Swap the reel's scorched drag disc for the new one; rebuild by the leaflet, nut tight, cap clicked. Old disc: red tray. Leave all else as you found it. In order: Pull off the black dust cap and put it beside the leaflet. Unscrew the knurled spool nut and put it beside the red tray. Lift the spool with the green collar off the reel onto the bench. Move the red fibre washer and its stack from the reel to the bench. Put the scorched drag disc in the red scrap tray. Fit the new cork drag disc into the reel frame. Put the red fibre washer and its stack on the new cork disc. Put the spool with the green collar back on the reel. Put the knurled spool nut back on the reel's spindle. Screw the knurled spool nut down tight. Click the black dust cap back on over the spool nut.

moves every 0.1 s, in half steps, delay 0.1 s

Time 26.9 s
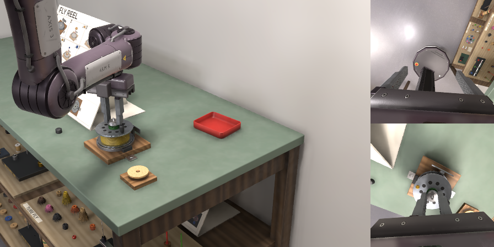C527 R451633521500600500597500475025e436577442 L335608442500600500565500576110e332568353

R503500497500442500510
R503500497500470500500
hold
hold
R501500498500500500500
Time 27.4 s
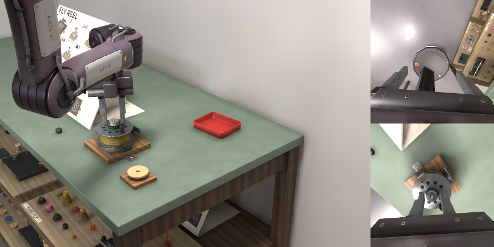C527 R452634521500600500599500512035e436577443 L335608442500600500565500576110e332569353

hold
R499498498500506500500
R499498498500542500500
R499498498501578498500
R501498498501596498500
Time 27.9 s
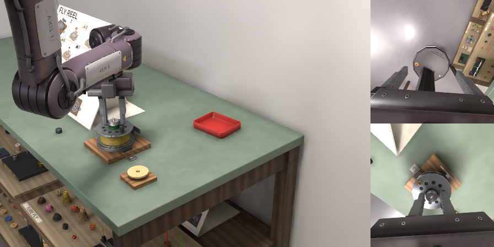C527 R452634521500600499599500489035e436577442 L335608442500600500565500576110e332569353

R501498498502604501500
R498498499502606501500
R498498499501604498500
R499498498501604498500
R501498498500604500500
